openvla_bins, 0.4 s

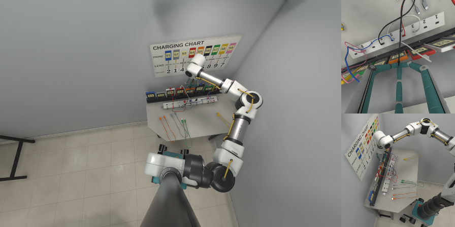R 170 -231 1054, 2 28 96, -75 -63 20, 0, tips 0 -4 200, 5 5 199, -4 7 200. Base. Camera 1079, 0 -36 -93

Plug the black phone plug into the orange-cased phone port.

128 129 130 128 128 128 45 128 128 128 128 128 128 128 128 128 128 128 128
